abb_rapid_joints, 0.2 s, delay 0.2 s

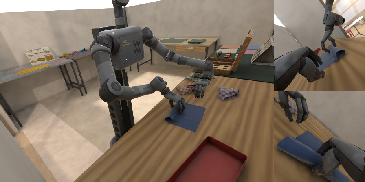R joints 43 40 -92 112 -6 -75 102, 465 -6 824, 16 1 -99, 99 5 16, 37, tips 17 13 124, 25 67 125, 6 67 125, -14 62 122. L joints 21 39 -19 76 113 -76 -87, 533 173 848, 2 -53 -85, -4 85 -53, 22, tips 17 -28 124, 25 -66 124, 6 -66 125, -14 -67 121. Torso joints 706. Base. Camera 749 -716 1379, -58 66 -47, 78 61 -11
T_ROB_R: MoveAbsJ [43.0,39.7,-91.6,111.6,-6.2,-75.3,102.5], vmax, fine, tool0;
T_ROB_R: g_MoveTo 36.9;
T_ROB_R: Set_thumb [16.6,13.4,123.9];
T_ROB_R: Set_index [25.3,67.2,125.4];
T_ROB_R: Set_middle [5.6,66.6,124.8];
T_ROB_R: Set_ring [-13.9,62.5,122.0];
T_ROB_L: MoveAbsJ [21.5,39.3,-19.0,76.1,112.7,-76.2,-86.9], vmax, fine, tool0;
T_ROB_L: g_MoveTo 22.1;
T_ROB_L: Set_thumb [17.2,-27.7,123.6];
T_ROB_L: Set_index [25.3,-66.2,124.4];
T_ROB_L: Set_middle [5.6,-66.3,124.6];
T_ROB_L: Set_ring [-14.3,-66.7,121.1];
Set_torso [706.4];
Set_base [0.0,0.0,0.0];

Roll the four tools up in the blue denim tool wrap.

T_ROB_R: MoveAbsJ [42.9,39.7,-91.6,111.4,-6.0,-74.8,102.5], vmax, fine, tool0;
T_ROB_R: g_MoveTo 15.4;
T_ROB_R: Set_thumb [17.7,27.0,122.4];
T_ROB_R: Set_index [24.3,59.5,123.4];
T_ROB_R: Set_middle [5.6,62.7,123.8];
T_ROB_R: Set_ring [-13.2,59.1,121.3];
T_ROB_L: MoveAbsJ [21.6,39.2,-19.0,75.9,112.7,-76.3,-86.9], vmax, fine, tool0;
T_ROB_L: g_MoveTo 22.3;
T_ROB_L: Set_thumb [17.2,-27.6,123.6];
T_ROB_L: Set_index [25.5,-66.7,124.9];
T_ROB_L: Set_middle [5.6,-66.5,124.6];
T_ROB_L: Set_ring [-14.6,-66.8,121.2];
